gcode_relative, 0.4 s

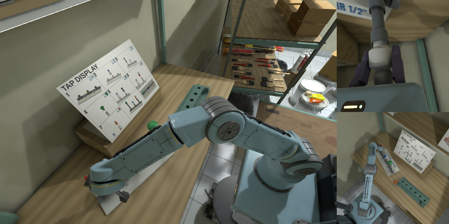R 659 424 143, 51 19 -84, -34 94 0, 36. Camera 337 430 723, 33 -56 -76, -88 -47 -4

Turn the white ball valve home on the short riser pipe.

G91 G1 X7.0 Y0.1 Z0.1 A0.0 B-0.2 C-23.1 S26.6
